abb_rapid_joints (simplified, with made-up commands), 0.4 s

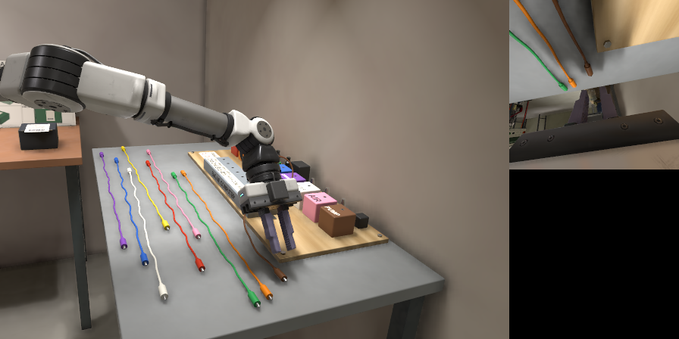R joints 34 103 -117 70 -109 77 -74, 930 -163 67, 28 -58 -77, 90 43 0, 21. Torso joints 625. Base. Camera 839 -816 443, 4 94 -33, 100 -2 6
MoveAbsJ [33.9,102.9,-117.3,70.1,-108.6,76.8,-74.1], v10, fine, tool0;
g_MoveTo 21.1;
Set_torso [624.8];
Set_base [0.0,0.0,0.0];

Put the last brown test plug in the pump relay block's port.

MoveAbsJ [33.7,101.5,-118.1,70.0,-109.5,75.9,-72.9], v30, fine, tool0;
